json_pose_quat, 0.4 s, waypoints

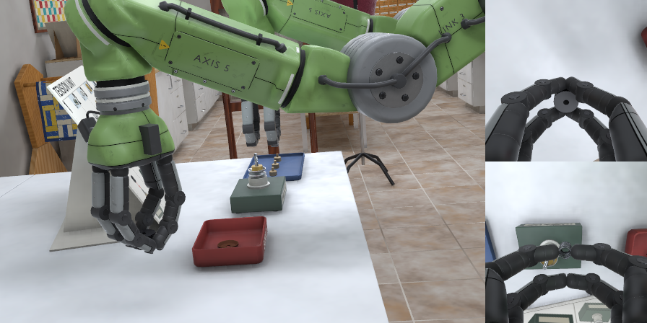R 481 -91 1023, -1 0 -100, 0 100 0, 10, tips 19 -14 131, 18 12 130, -18 6 130, -18 -6 131. L 583 318 1017, 0 0 -100, -61 -79 0, 0, tips 19 6 146, 18 -7 146, -18 -6 146, -18 6 146. Base. Camera 356 984 1262, 15 -96 -24, -99 -13 -10
{"right": {"position": [0.481, -0.091, 1.023], "rotation": [0.005, 0.000, -1.000, -0.001], "gripper": 0.010, "thumb": [0.019, -0.014, 0.131], "index": [0.018, 0.012, 0.130], "middle": [-0.018, 0.006, 0.130], "ring": [-0.018, -0.006, 0.131]}, "left": {"position": [0.583, 0.318, 1.017], "rotation": [0.000, 0.947, -0.323, 0.000], "gripper": 0.000, "thumb": [0.019, 0.006, 0.146], "index": [0.018, -0.007, 0.146], "middle": [-0.018, -0.006, 0.146], "ring": [-0.018, 0.006, 0.146]}, "base": [0.000, 0.000, 0.000]}

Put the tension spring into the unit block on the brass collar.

{"right": {"position": [0.519, -0.120, 1.014], "rotation": [0.002, 0.000, -1.000, 0.000], "gripper": 0.000, "thumb": [0.019, -0.012, 0.130], "index": [0.018, 0.010, 0.129], "middle": [-0.018, 0.004, 0.129], "ring": [-0.018, -0.003, 0.129]}, "left": {"thumb": [0.019, -0.002, 0.142], "index": [0.018, 0.005, 0.141], "middle": [-0.018, 0.006, 0.141], "ring": [-0.018, -0.006, 0.140]}}
